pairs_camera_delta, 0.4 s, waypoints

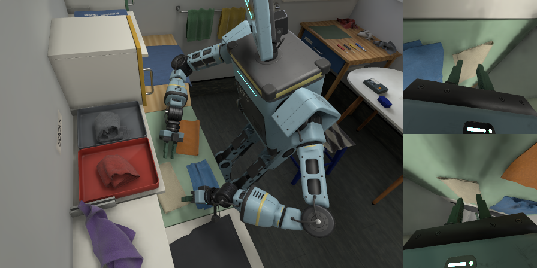R -157 107 1167, -14 99 -2, 80 12 59, 30. L -58 281 1031, -74 25 63, -68 -23 -70, 34. Base. Camera 1012, 10 -65 -75

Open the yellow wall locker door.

R: position x=+5 y=-32 z=-14 rotation rx=-4.5 ry=+12.9 rz=+2.9 grip=+4 | L: position x=+17 y=-19 z=-16 rotation rx=+7.8 ry=-1.7 rz=-17.1 grip=+7 | base forward=+0 left=+0 turn_left=+0.0
